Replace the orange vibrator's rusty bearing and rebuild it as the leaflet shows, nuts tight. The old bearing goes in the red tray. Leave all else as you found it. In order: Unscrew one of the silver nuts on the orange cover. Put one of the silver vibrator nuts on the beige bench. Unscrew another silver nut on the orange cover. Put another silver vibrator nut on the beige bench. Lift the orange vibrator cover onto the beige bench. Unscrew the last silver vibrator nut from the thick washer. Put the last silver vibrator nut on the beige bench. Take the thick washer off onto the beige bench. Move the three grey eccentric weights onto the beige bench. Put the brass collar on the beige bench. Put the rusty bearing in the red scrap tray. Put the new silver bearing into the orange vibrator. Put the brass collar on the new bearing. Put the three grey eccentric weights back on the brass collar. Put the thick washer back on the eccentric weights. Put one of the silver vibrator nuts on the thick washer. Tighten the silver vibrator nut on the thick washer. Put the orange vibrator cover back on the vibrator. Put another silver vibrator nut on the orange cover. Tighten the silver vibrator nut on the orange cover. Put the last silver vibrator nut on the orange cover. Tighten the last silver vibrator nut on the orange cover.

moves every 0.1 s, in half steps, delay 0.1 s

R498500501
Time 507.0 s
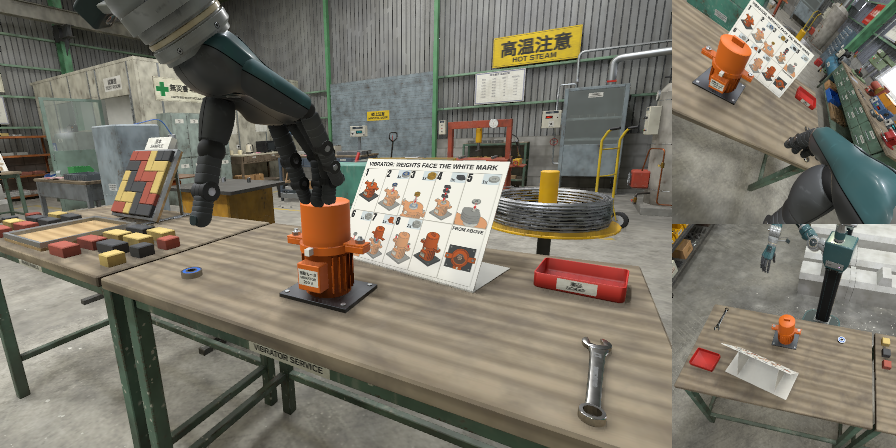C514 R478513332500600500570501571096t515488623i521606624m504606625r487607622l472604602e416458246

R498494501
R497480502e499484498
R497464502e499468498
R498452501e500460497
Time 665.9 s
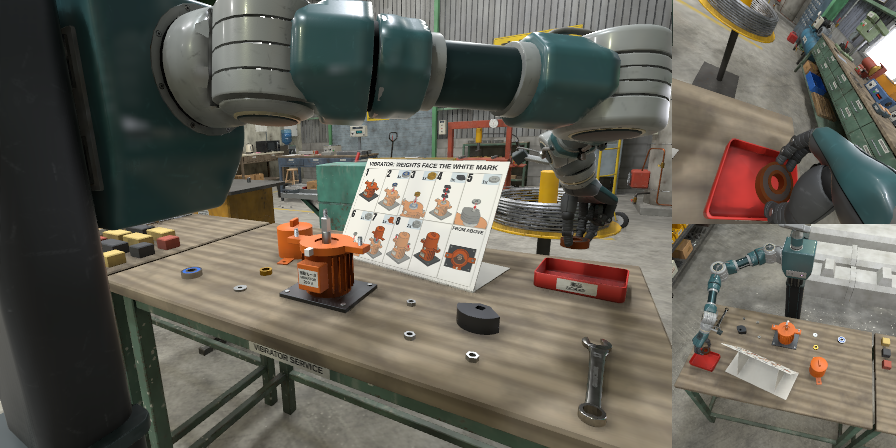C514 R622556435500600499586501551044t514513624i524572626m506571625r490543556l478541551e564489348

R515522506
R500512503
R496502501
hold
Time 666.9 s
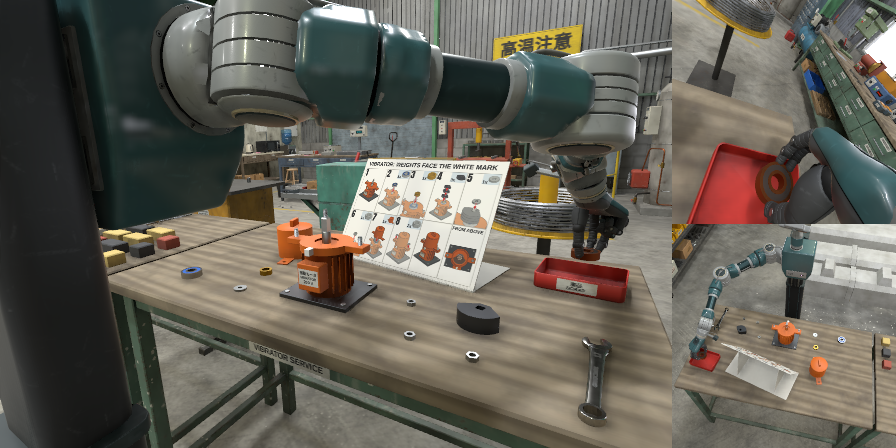C514 R627562436500600499586500550044t514513624i524572626m506571625r490543556l478541551e563493354

hold
hold
R495510497
R493526495
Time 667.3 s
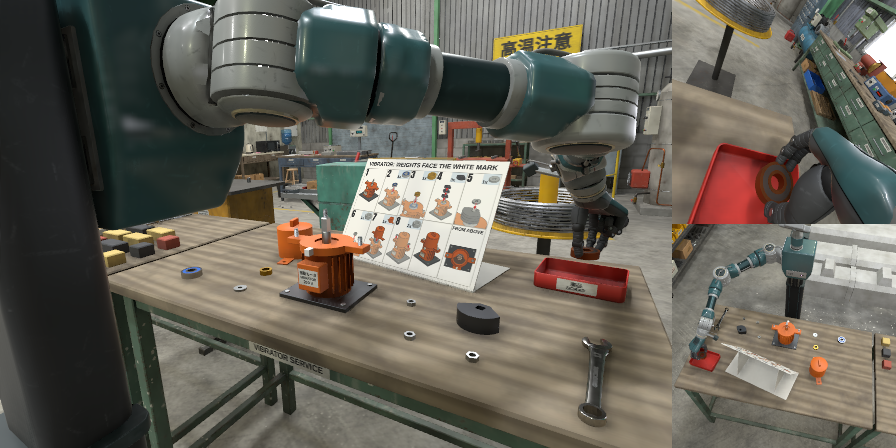C514 R627561436500600500586500550044t514513624i524572626m506571625r490543556l478541551e563492354

R493546495
R492556494
R492550494
R495534494
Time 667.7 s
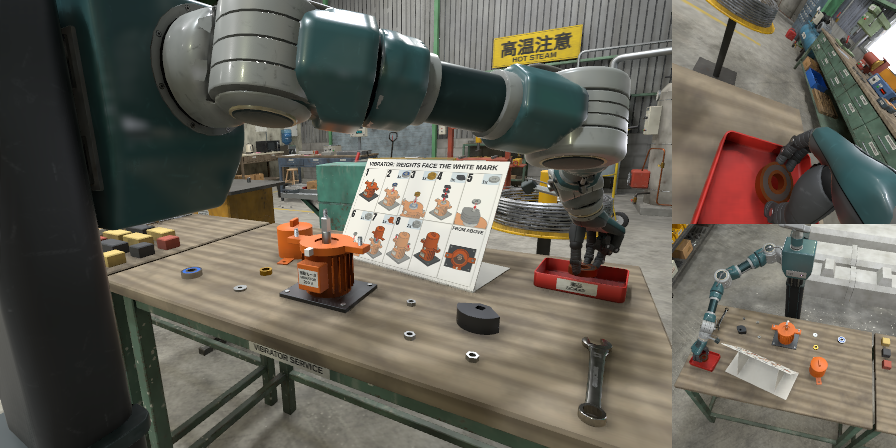C514 R626572435500600499586500550044t514513624i524572626m506571625r490543556l478541551e562496355

R495516497
hold
hold
hold
hold
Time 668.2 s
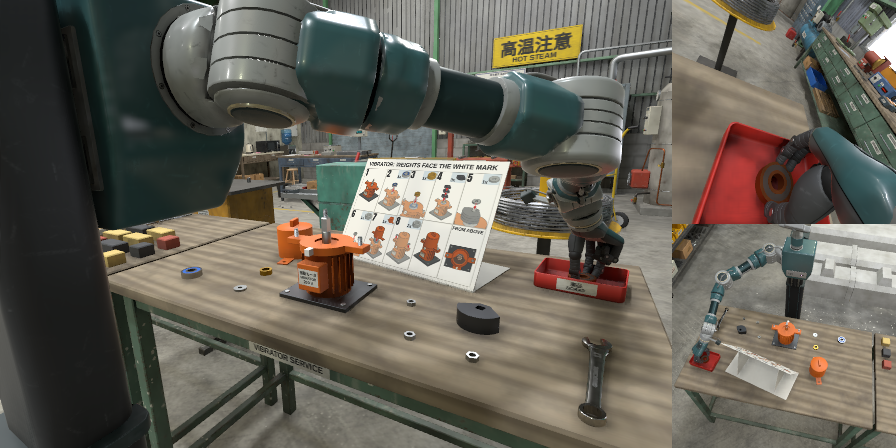C514 R626576435500600500586500550044t514513624i524572626m506571625r490543556l478541551e562499356

hold
R497496497
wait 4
R494500499
R494502499
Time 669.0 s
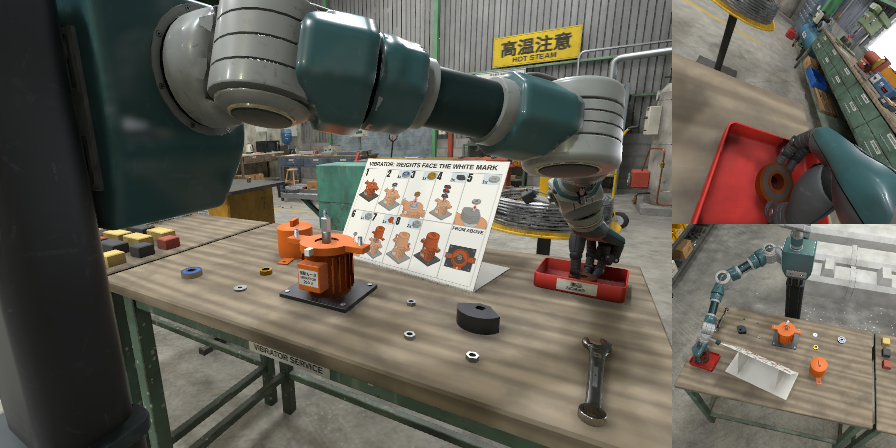C514 R626576435500600500586500550044t514513624i524572626m506571625r490543556l478541551e562499356

R496504498
R496502498
R496502498
R496502498
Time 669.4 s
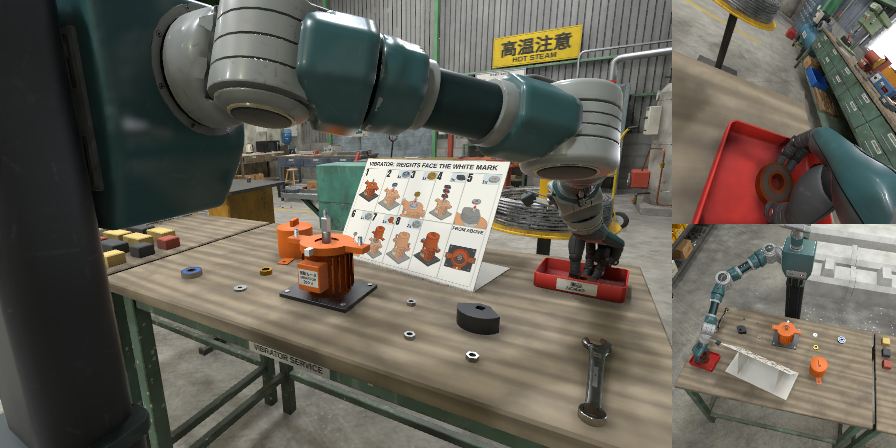C514 R626577435500600500586500550044t514513624i524572625m506571625r490543556l478541551e562499356

R496504498
R496506498
R496498498
hold
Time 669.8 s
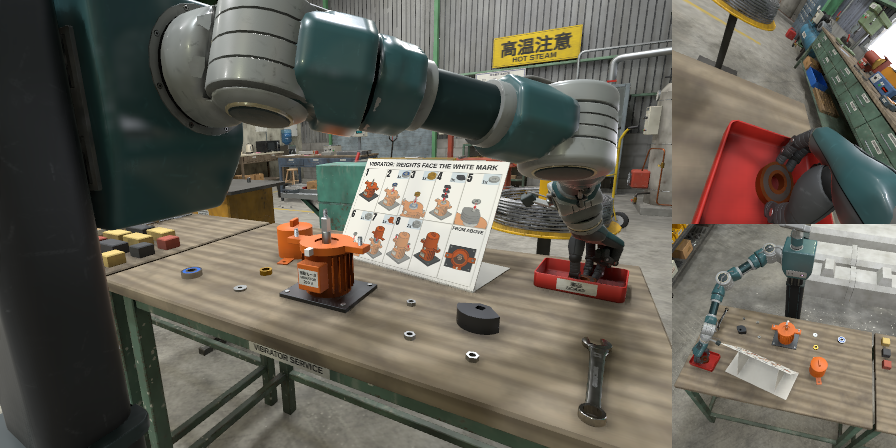C514 R626577435500600500586500550043t514513624i524572625m506571625r490543556l478541551e561500357

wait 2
R496498498
hold
Rt501518497i499491498m500493498
Rt500506500i500497500m500498500
Rt500499500i500501500m500501500
Rt500499500i500501500m500501500
Rt500499500i500502500m500502500
Rt500498500i500502500m500502500
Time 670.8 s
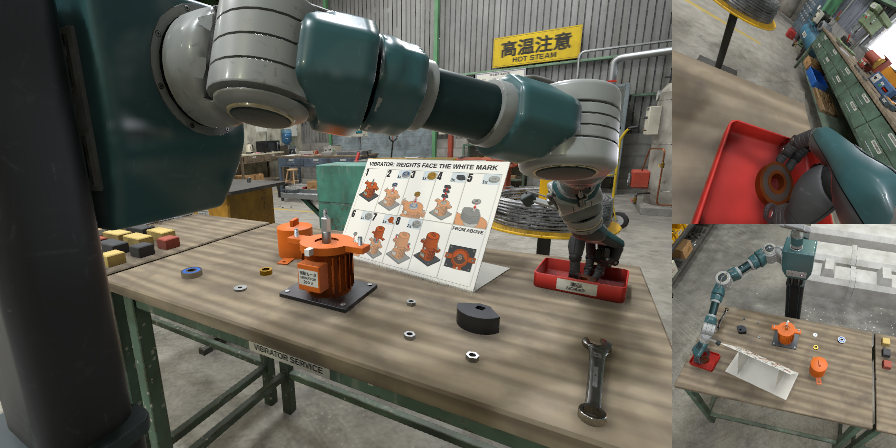C514 R626577435500600500586500550048t514511625i524574626m506573625r490543556l478541551e561499356

Rt500495500i500507500m500507500r500499501l500499501
Rt501496500i500509500m500509500r500499502l500499504
Rt501499500r500498506l500499503
Rt501503500i499503500m500504500r500499504l501499506
R496496498r500499507l501499504
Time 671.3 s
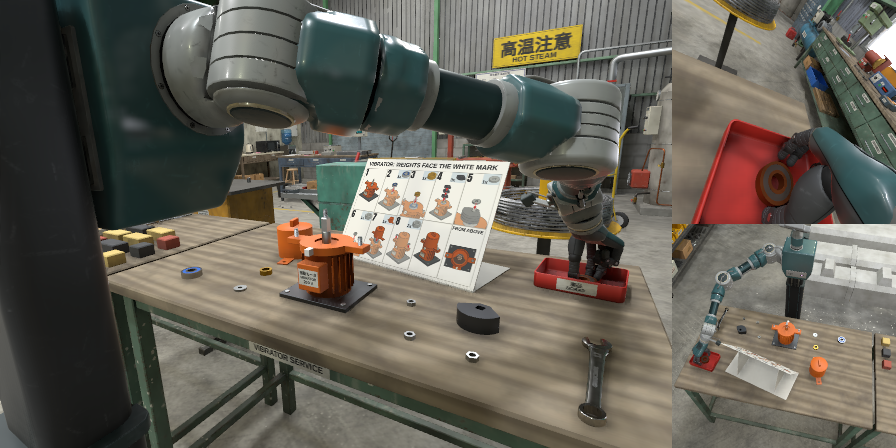C514 R626577435500600500586500550060t515507625i524583626m506582625r490542559l478540554e561499356

R496484498l501499504
R496468498r500499503l500500502
R496442498r500500501
R494418499
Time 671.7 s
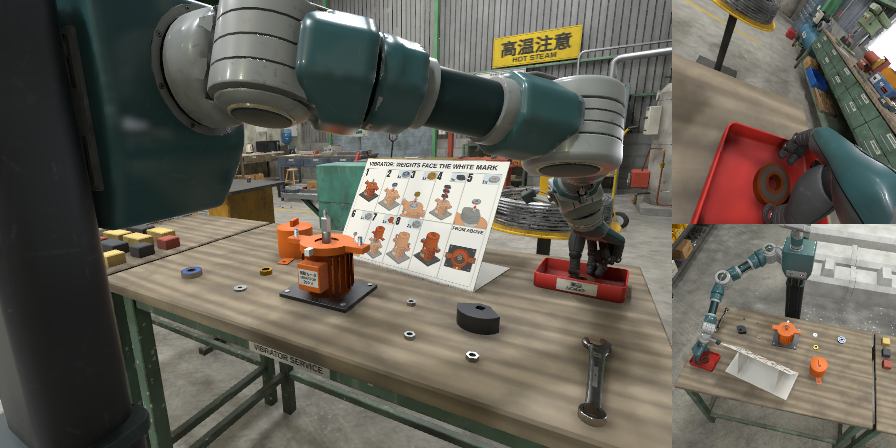C514 R626574434500600499586500550059t515510625i523583626m506583625r490540565l479539559e562498355

R494404499
R494408499
R497432500
R497458500
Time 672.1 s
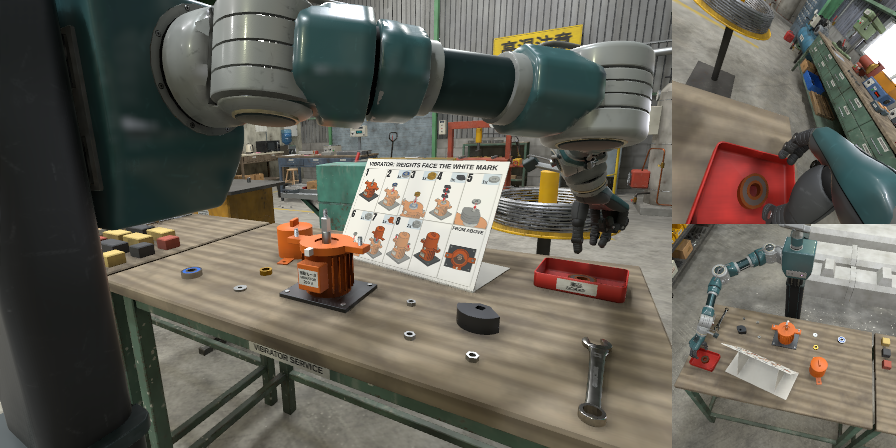C514 R626556434501600500587500550058t515510625i523583626m506583625r490540566l478539559e564490350

R497480500
hold
hold
B499501500
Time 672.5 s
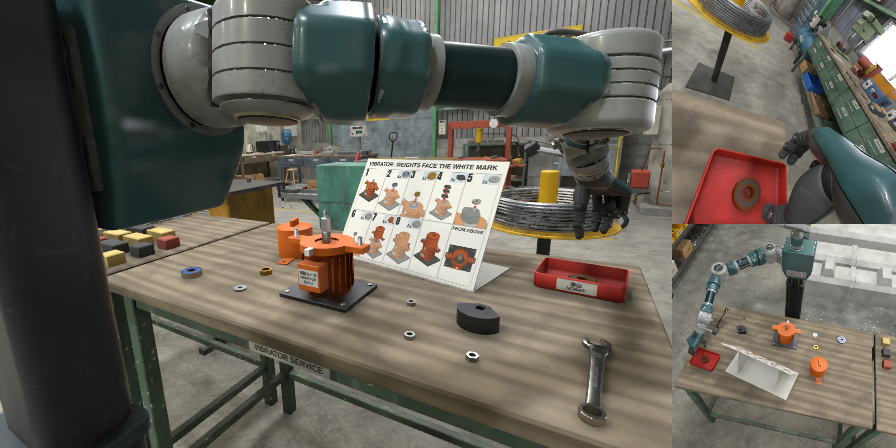C514 R626551435500600499586500550058t515510625i523583626m506583625r490540566l478539559e564488350

B494507500
B484519500
B475530499
B469536499
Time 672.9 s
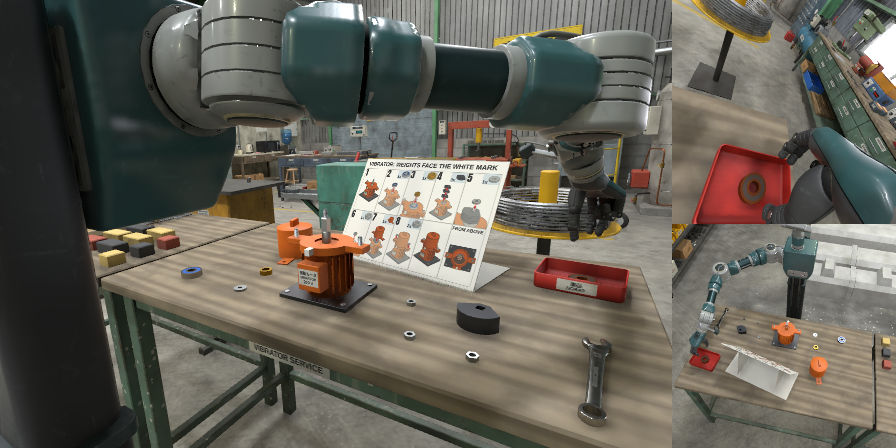C514 R621552434500600499587501550058t515510625i523583626m506583625r490540566l478539559e560488349

R490492498 B471535499
B478526500
B489513500
hold
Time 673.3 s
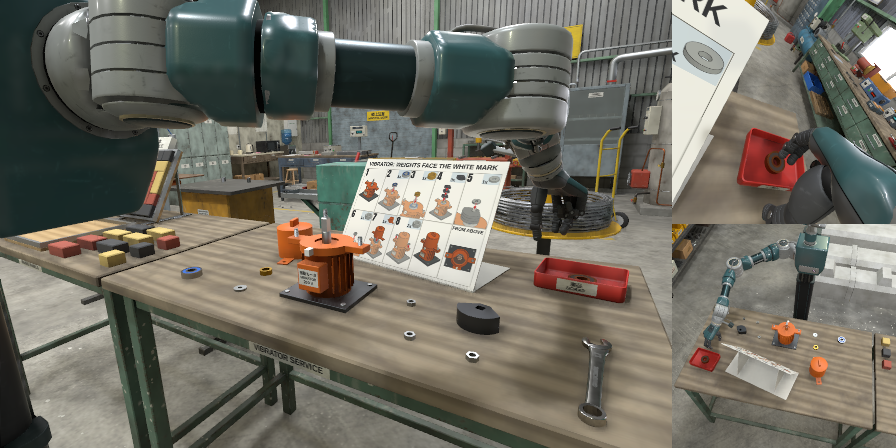C514 R602550431501600500587499550058t515510625i523583626m506583625r490540566l478539559e542488346

hold
hold
hold
hold
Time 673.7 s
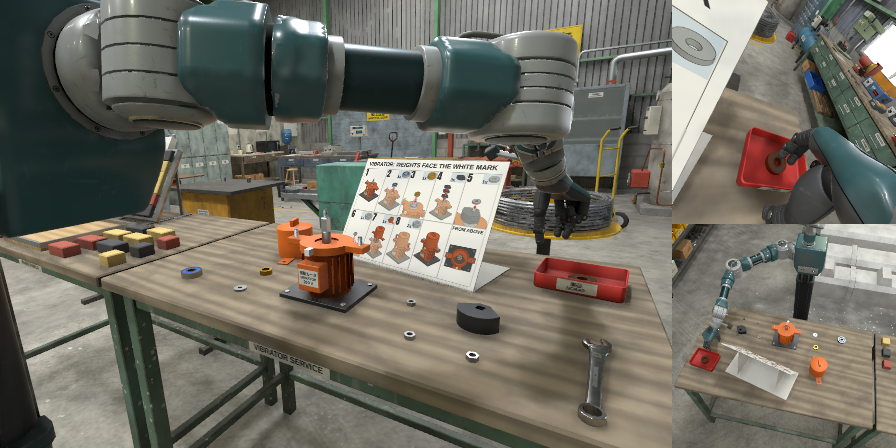C514 R604552431500600499587500550058t515510625i523583626m506583625r490540566l478539559e541488346

hold
hold
hold
R496486498t500496500i500505500m500505500
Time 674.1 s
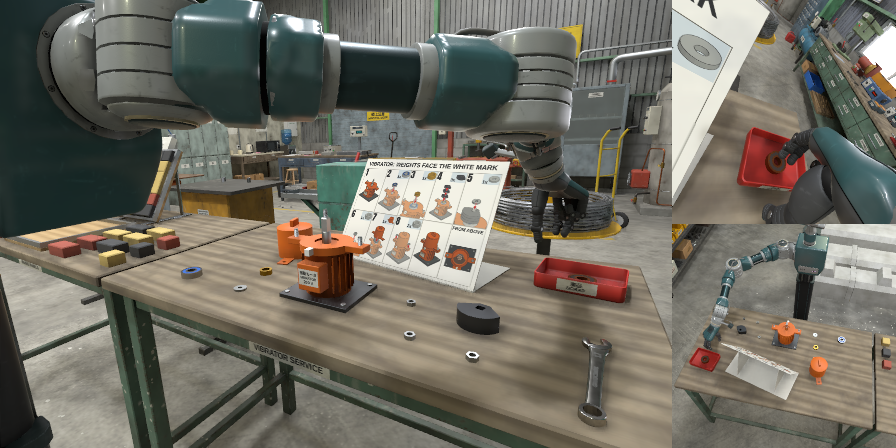C514 R603551431500600499587500550058t515510625i523583626m506583625r490540566l478539559e541488346

R493470498t500495500m500506500
R483446499500498500500
R469430500500494500500
R443426501500492500500
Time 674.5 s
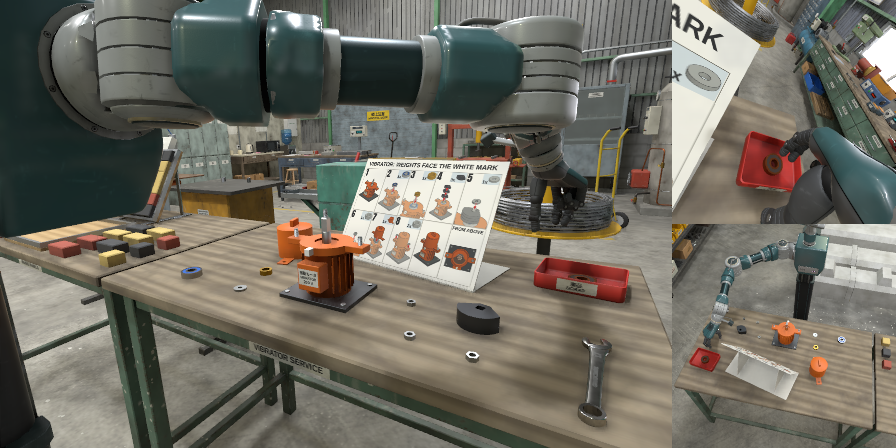C514 R601543431500600500586500551068t515505625i523588626m506589625r490540566l478539559e542486344

R419434503500490500500
R402452504500488500500
R393470503500486500500
R388486503498484501500
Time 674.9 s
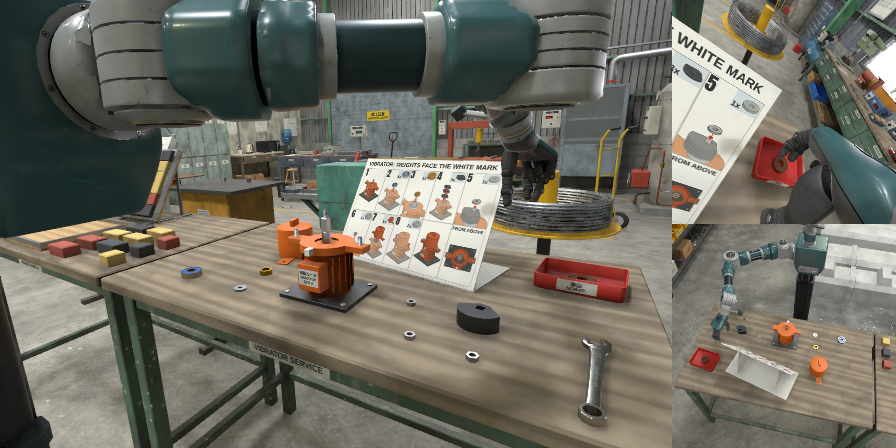C514 R584531432501600500582499558069t515505625i523588626m506589625r490540566l478539559e542481337

R386492504498484501500
R386496504498482501500
R385498505498482501500
R385498505500482503500
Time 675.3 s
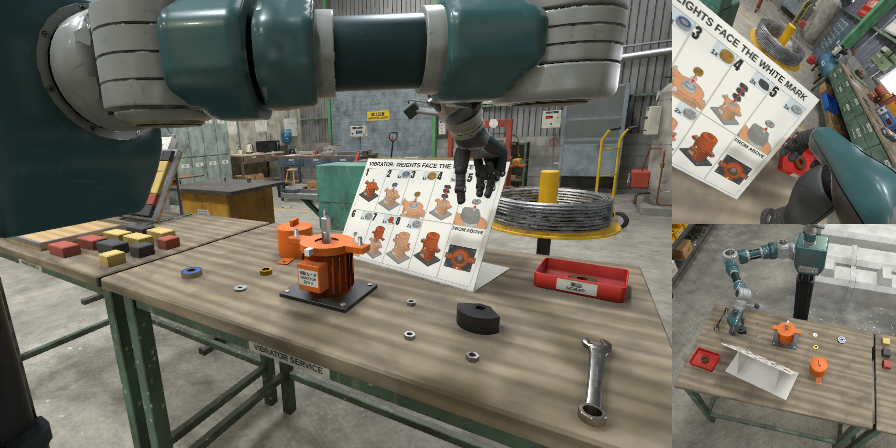C514 R561529433501600500574499567069t515505625i523588626m506589625r490540566l478539559e542481332

R386496507501480502500e501496504
R387498506500478500500e500494513
R387498508498478501500e500498521
R387498511498480501500e500498528
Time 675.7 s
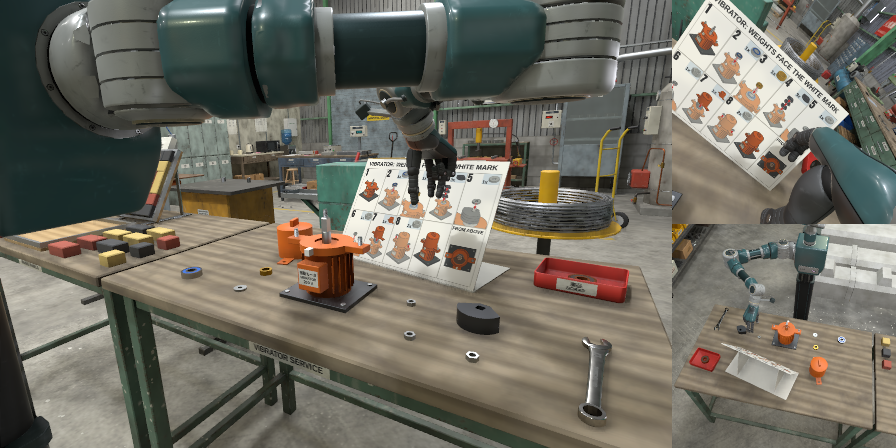C514 R537529434501600500564499577069t515505625i523588626m506589625r490540566l478539559e542480333

R388496513500480500500
R387496514500478500500
R387498514498476501500
R388498518498476501500
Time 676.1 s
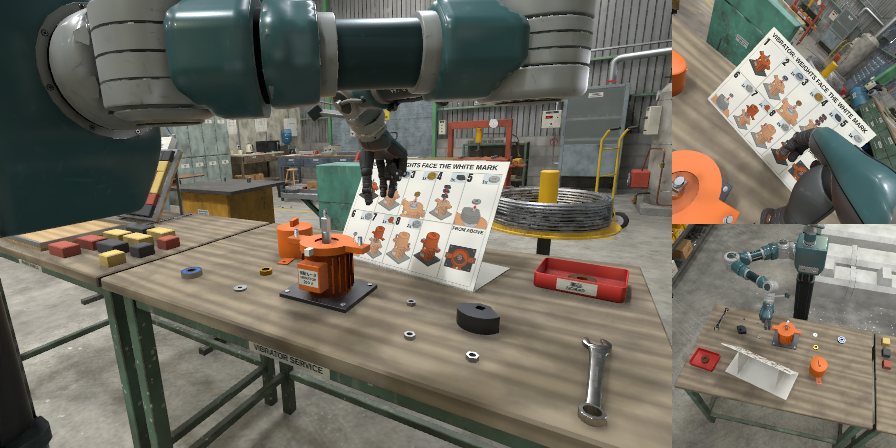C514 R514528437501600500551499586069t515505625i523588626m506589625r490540566l478539559e542480341

R389496520500478500500
R389496523501478502500
R390496524501478502500
R390496527500478500500e475492579
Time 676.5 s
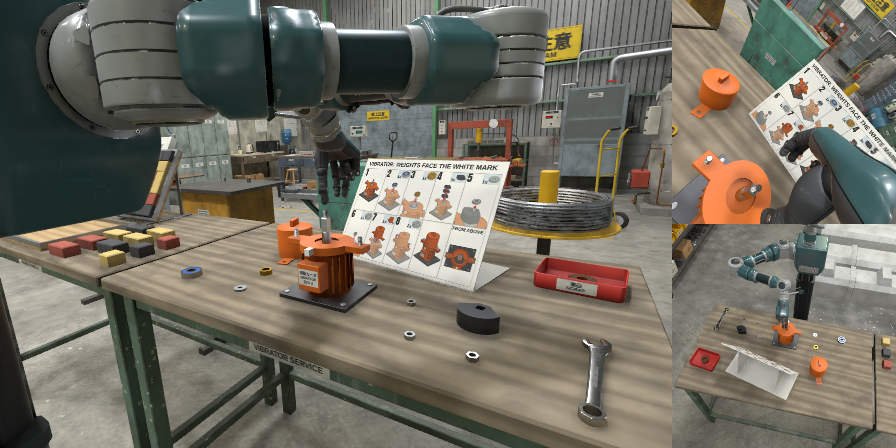C514 R491528442500600500536500593069t515505625i523588626m506589625r490540566l478539559e540480356

R390496527500478500500e467492585
R389496530500478500500e463496583
R392498533500478500500
R393498535500478500500
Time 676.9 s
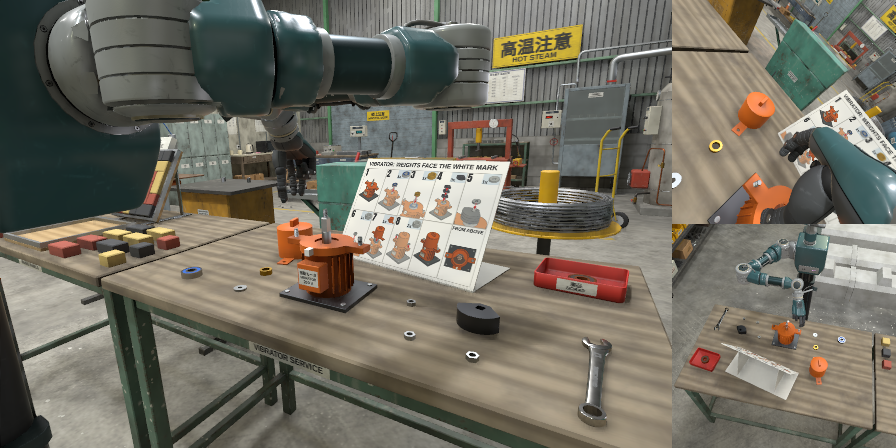C514 R468527449501600500520500598069t515505625i523588626m506589625r490540566l478539559e533479375

R395496536501478502500
R395496536501478502500
R393496537500480500500
R393496537500480500500
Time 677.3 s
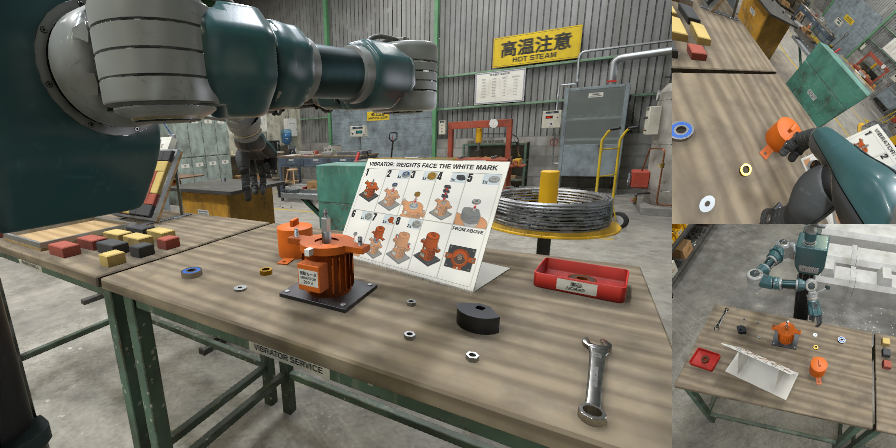C514 R446527457500600500504500600069t515505625i523588626m506589625r490540566l478539559e521479392

R394498539501482502500
R394500539501482502500
R396504538500482500500
R400520537500484500500
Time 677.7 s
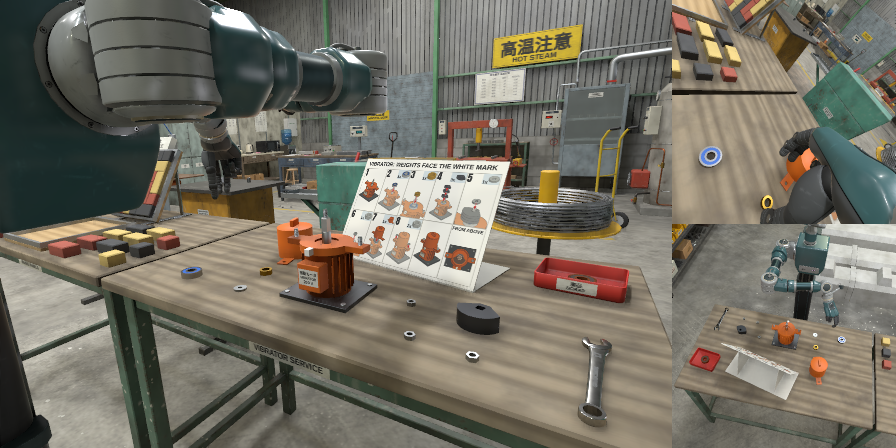C514 R424527465500600500490500600069t515505625i523588626m506589625r490540566l478539559e506478406

R407540536501484502500
R421564530501486502500
R436582523503486500500e443570519
R455596514503488500500e460598505
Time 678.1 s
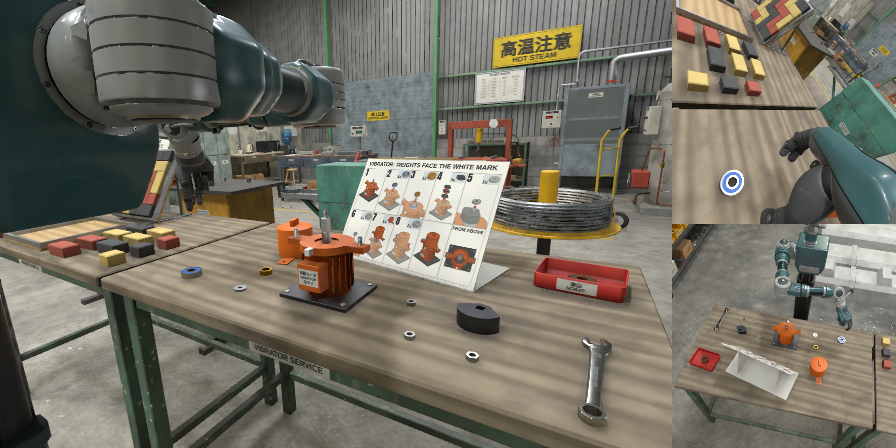C514 R406537473500600499479501598069t515505625i523588626m506589625r490540566l478539559e489482415

R471604509501490502500e471608493
R484598506501494502500e479600484
R491588502e483588480
R496564498e489560483
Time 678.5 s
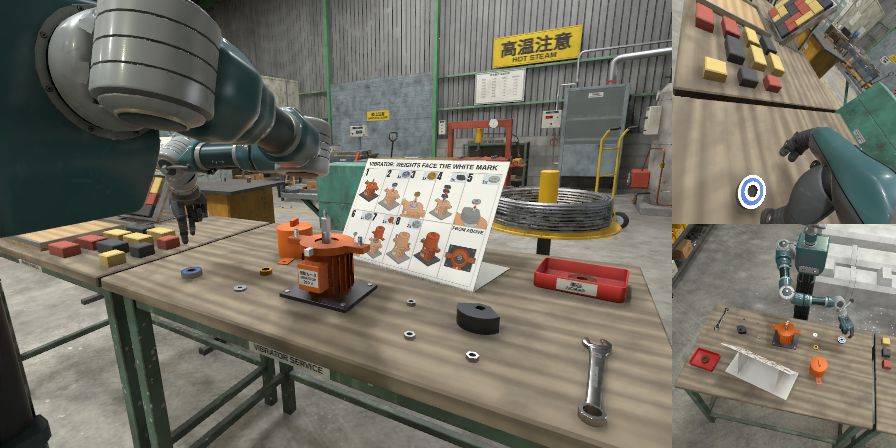C514 R400557475500600500473500596069t515505625i523588626m506589625r490540566l478539559e482503414

R500540497e494532490
R500518497
R500506497500498500500
hold
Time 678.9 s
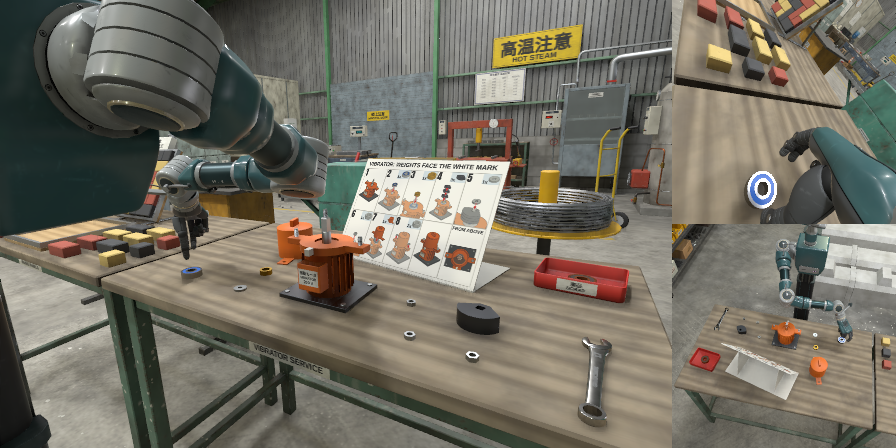C514 R399565475500600500473500596069t515505625i523588626m506589625r490540566l478539559e480511412

hold
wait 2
R502500499
R504500499
hold
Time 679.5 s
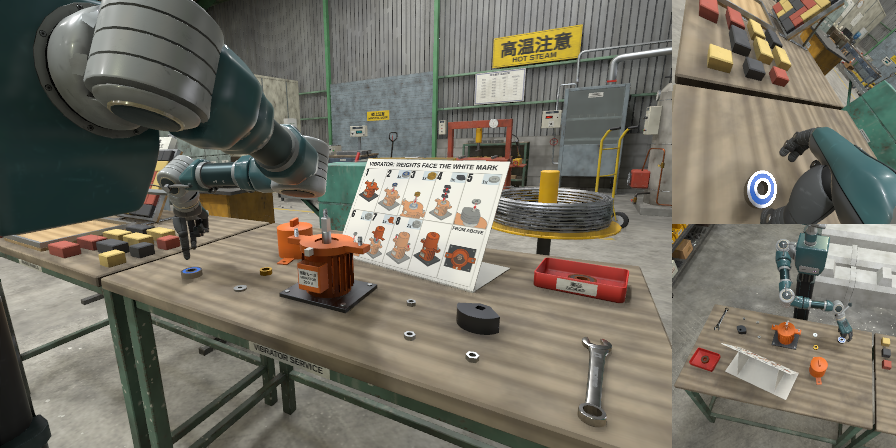C514 R400565475500600500472500596069t515505625i523588626m506589625r490540566l478539559e480511412

hold
hold
R499506498
R499516498
R500530500
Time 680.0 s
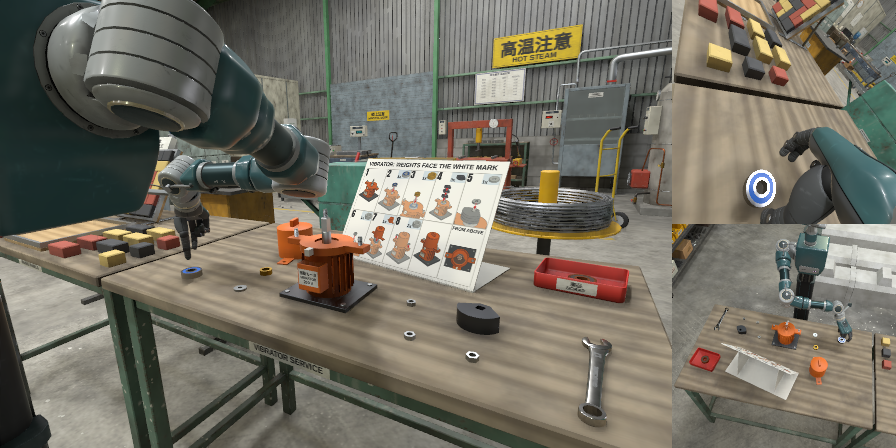C514 R400565475500600500472500596069t515505625i523588626m506589625r490540566l478539559e481511412

R500540500e490536488
R502546499502502499500e487550482
R500546497e489542483
R500534500e492522491
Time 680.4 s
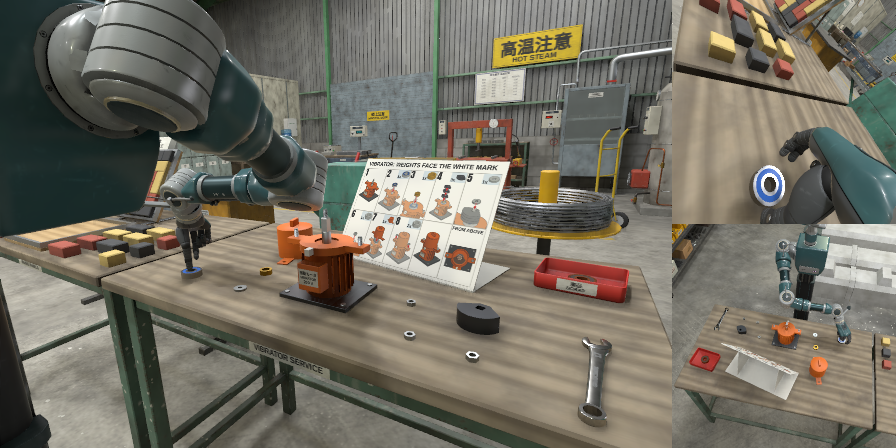C514 R400573476500600500473500596069t515505625i523588626m506589625r490540566l478539559e479518409

R500520500500500500500e495510497
R499508498
hold
Rt500502500i500498500m500497500
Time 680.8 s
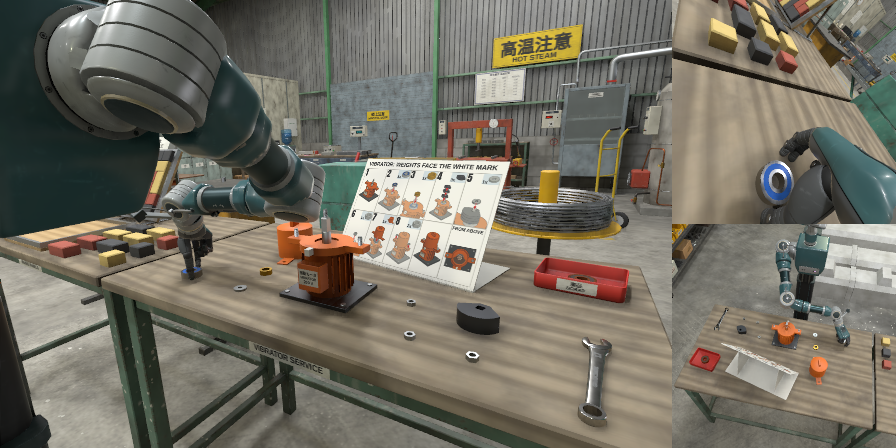C514 R400578476500600500473500596069t515505625i523588626m506589625r490540566l478539559e478521408

Rt500505500i500496500m500495500
Rm500495500
Rt500504500i500496500m500495500
Rt500504500i500496500m500495500
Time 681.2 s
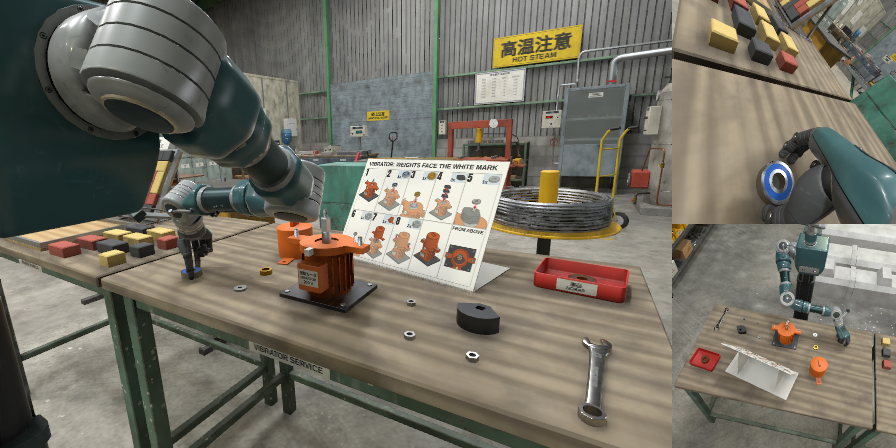C514 R400578476500600500473500596060t515509625i523585626m506584625r490540566l478539559e478521408

Rt500504500i500496500m500495500
Rt500504500i500496500m500495500
Rt500499500i500495500m500495500
Ri500495500m500495500
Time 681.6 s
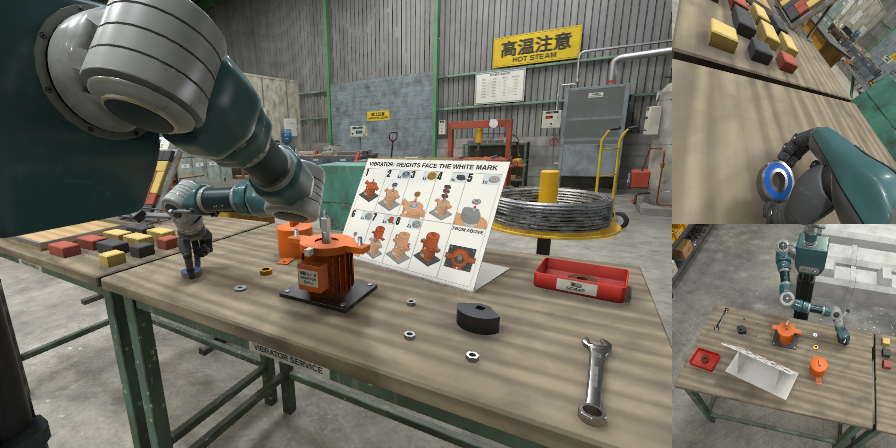C514 R400578476500600500473500596051t515513625i523579626m506578625r490540566l478539559e478521408

Ri500494500m500495500
Ri500494500m500495500
Ri500494500m500495500
Ri500500499m500495500
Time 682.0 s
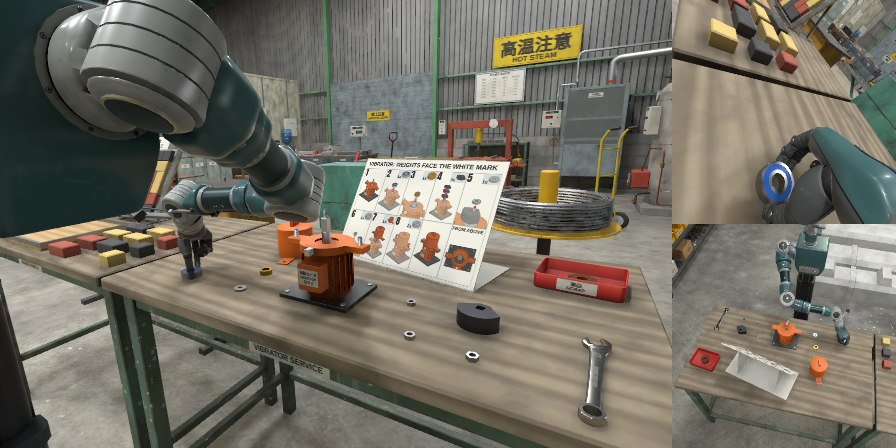C514 R400578476500600500473500596047t515510625i523573626m506572625r490540566l478539559e478521408

Rt500502500i500498500m501500500
Rt500511499i500495499m500497499r500500499l501500499
Rt501520498i499490498m500493497r500500497l501500497
Rt502524496i499488497m500490496
R499494498r500500497l501500497
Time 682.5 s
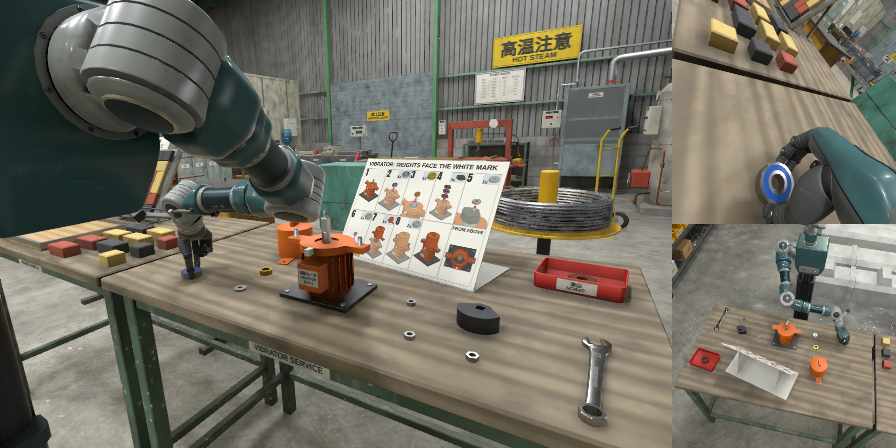C514 R400578476500600500473500596044t515511624i524571625m506570625r490540564l479539558e478521408

R499488498t502524496i499487497m500489497r500500497
R499476498m499489497l500500498
R500470497r500500497l500500498
R502472499
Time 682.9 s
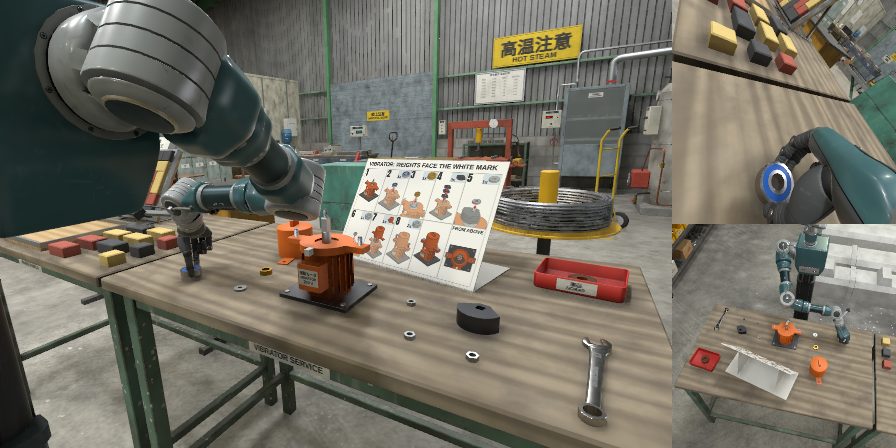C514 R400576476500600500473500596043t515512624i524571625m507569625r490540561l479539555e478520409

R500482500i498487497r500501497l500501498
R499490498
hold
Rr499501499l500501499
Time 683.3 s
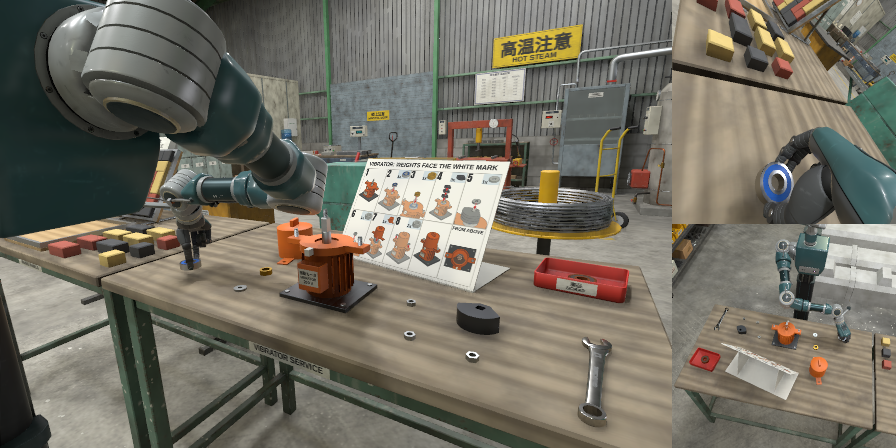C514 R400572476500600500473500596043t515512624i524571625m506569625r490541558l479540553e479518409

hold
R500498497
R508492494t503524496r500501499l500501499
R521484490500502500500
R543472482500508500500
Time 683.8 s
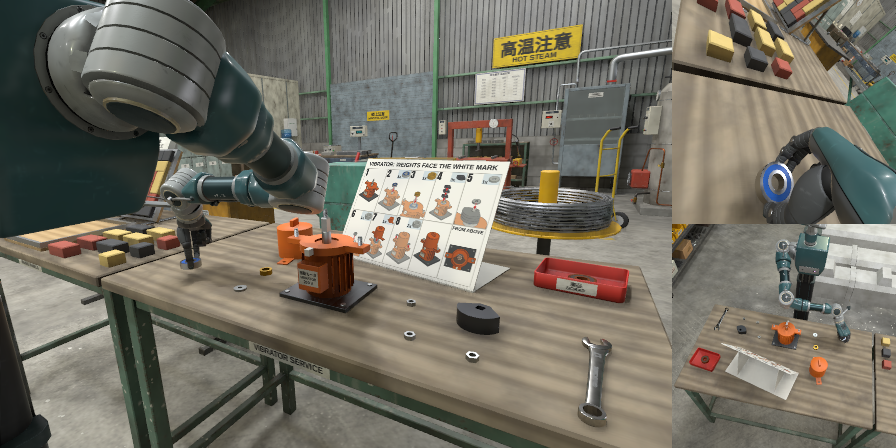C514 R401571475500600500473500596043t516512624i524571625m506569625r490542556l478542551e480517409

R563460473500512500500e558492482
R578450469500518500500e570488475
R585446465500522500500e573484472
R590442464499524498500e572480471
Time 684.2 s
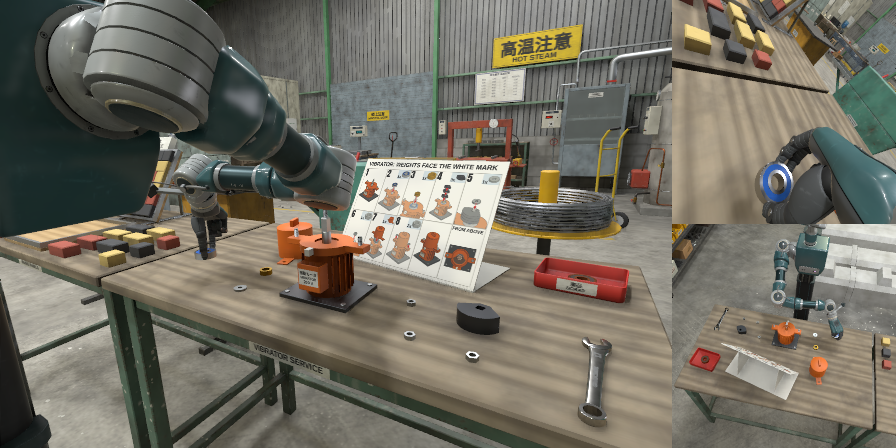C514 R415563470500600500484500599043t516512624i524571625m506569625r490542556l478542551e491516406

R590442464499526498500
R587444464499526498500
R585444465500528500500
R585446465497530500500
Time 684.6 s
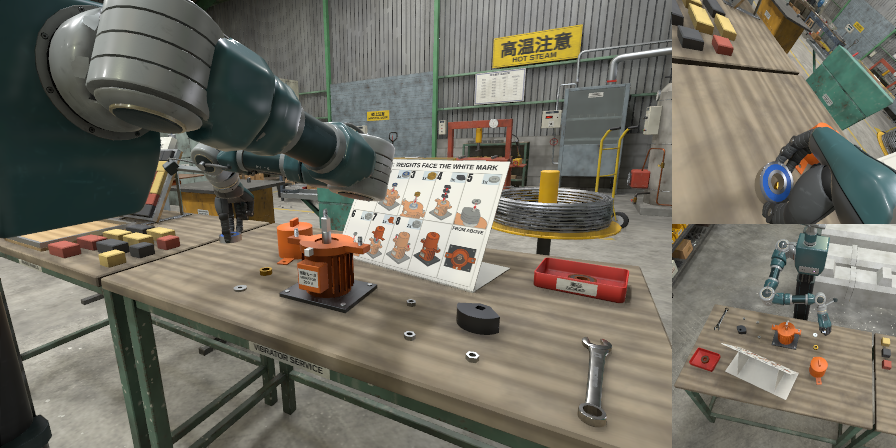C514 R434551462500600501502499600043t516512624i524571625m506569625r490542556l478542551e506511399

R584444466497530500500t500524496r500501500
R584444466499528498500e546480461
R584444466499528498500e546480459
R585446465499528498500
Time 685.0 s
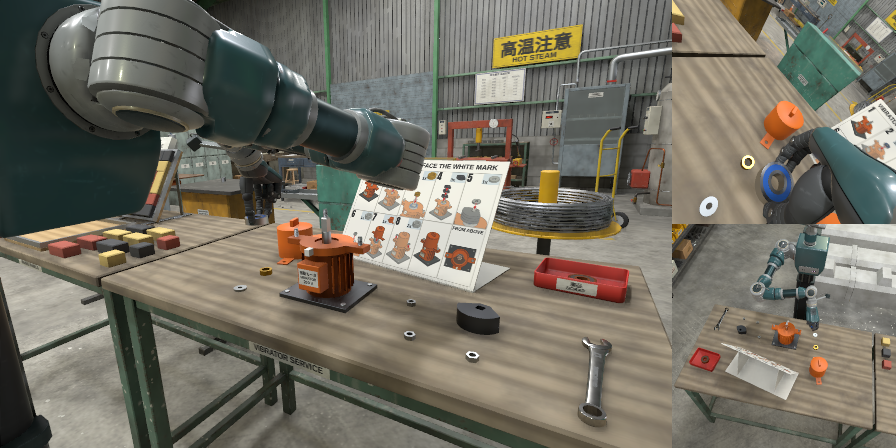C514 R453539455500600500523500597043t515512624i524571625m506569625r490543556l478542551e517506391

R585444465499528498500
R587446464499528498500
R590448464500526500500
R590458464500522500500
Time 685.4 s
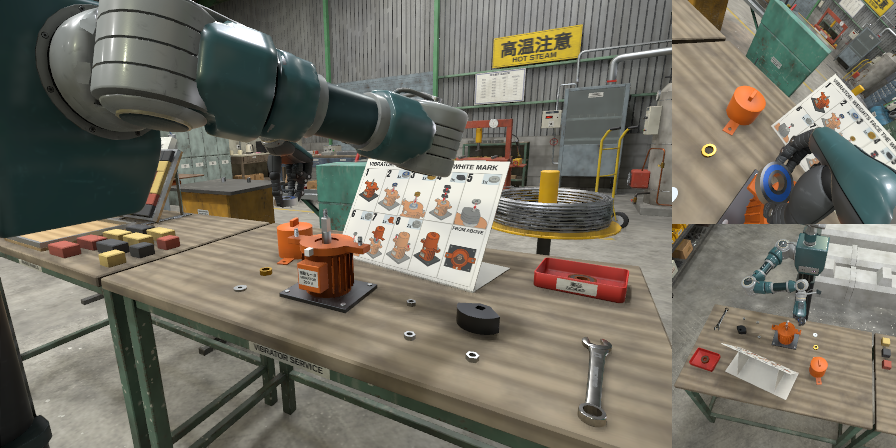C514 R471528447500600500542500591043t515512624i524571625m506569625r490543556l478542551e527500381

R587470464499518498500
R569498471497512500500
R549520480499508498500
R524532491
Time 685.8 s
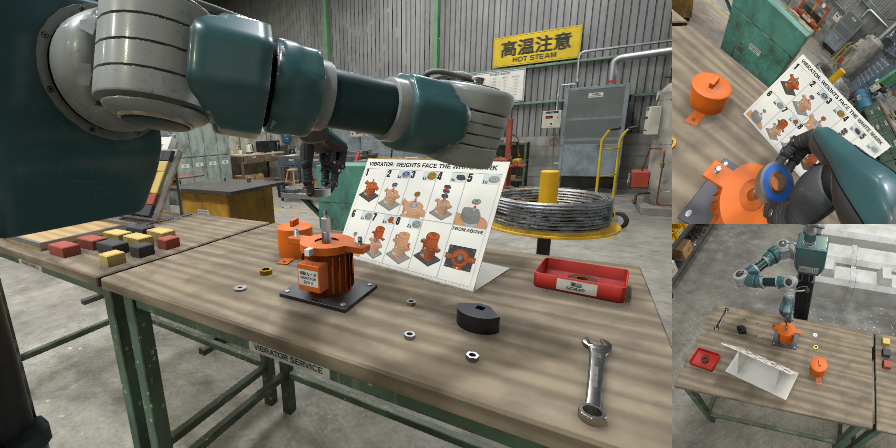C514 R489525440500600500552500585043t515512624i524571625m506569625r490543556l478542551e535496366

R506528498500502500500
R497516500t503524496
hold
hold
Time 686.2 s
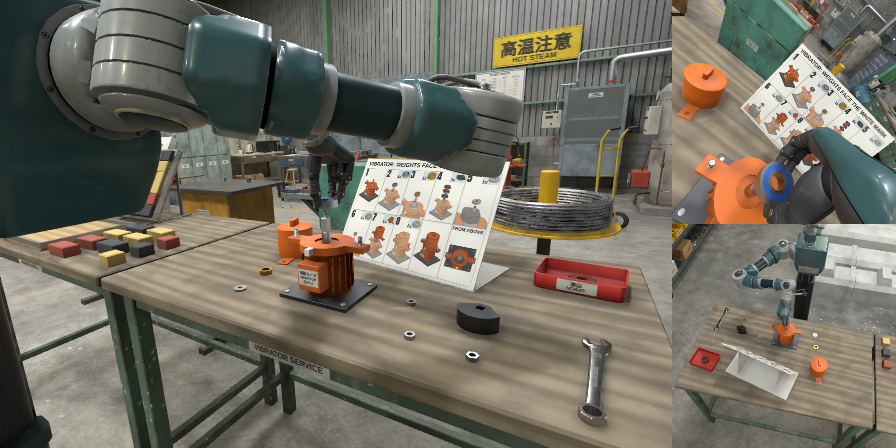C514 R491530440500600500554500584043t515512624i524571625m506569625r490543556l478542551e536498362

hold
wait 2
R496498501
hold
R494498500
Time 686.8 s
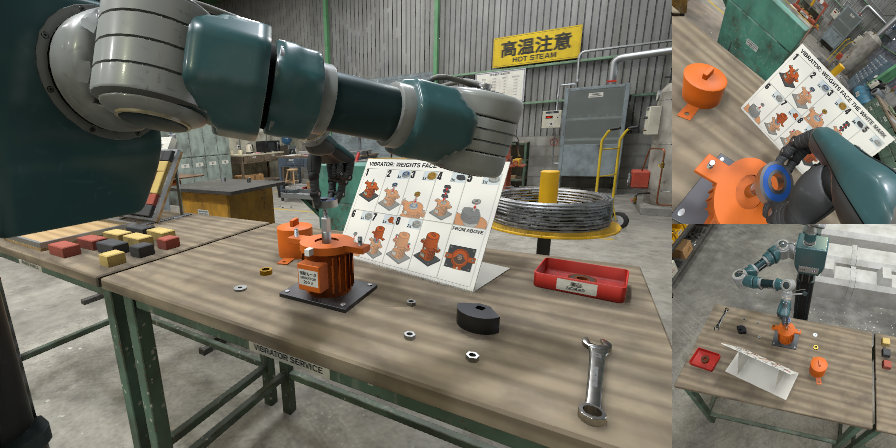C514 R491530440500600500554500584043t516512624i524571625m506569625r490543556l478542551e536498362

hold
hold
R497500500
R496504501
R496508501
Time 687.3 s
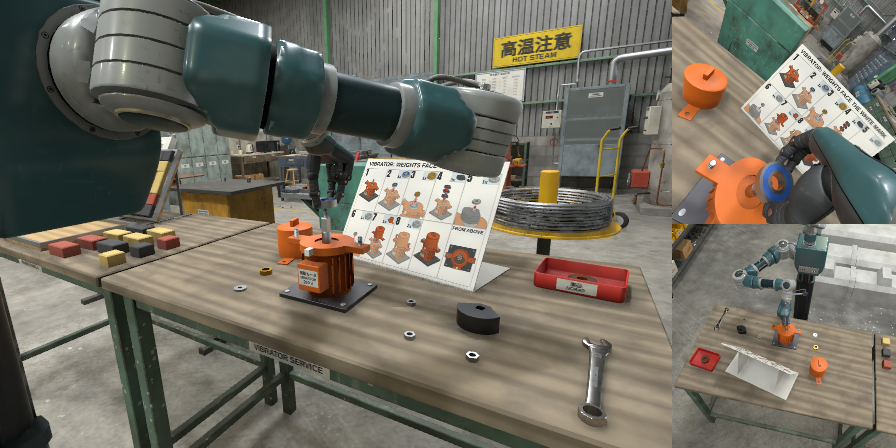C514 R491530440500600500554500584043t516512624i524571625m506569625r490543556l478542551e536498362

R496512498
R496522498e499520490
R497532500t501524496i498486497
R497536500
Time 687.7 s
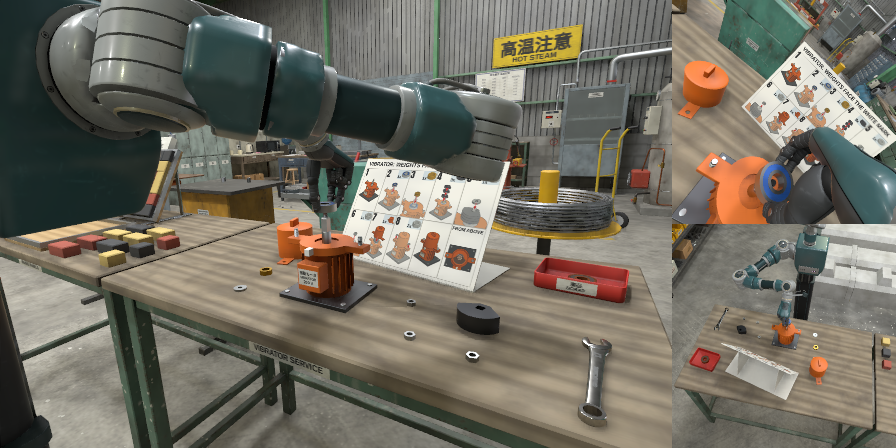C514 R490533440500600500554500584043t516512624i524571625m506569625r490543556l478542551e536500362

R499536498
R496526498
R496516498
hold
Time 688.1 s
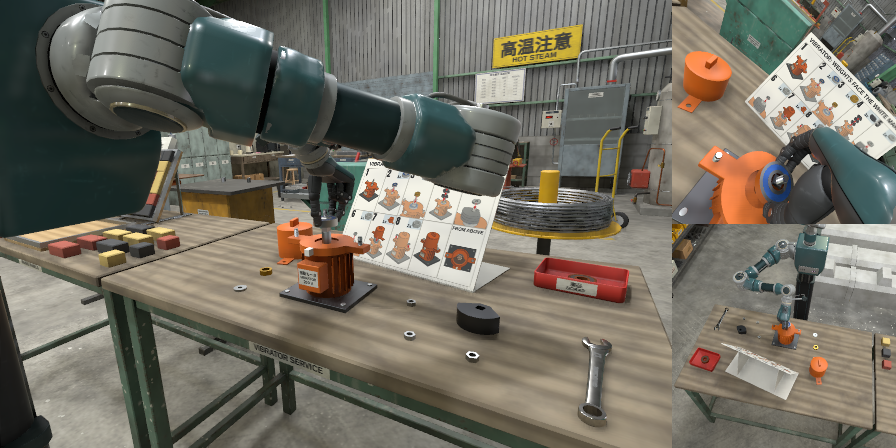C514 R490540440500600500554500584043t516512624i524571626m506569625r490543556l478542551e535504360

hold
hold
R496500498
R497504500
R497506500
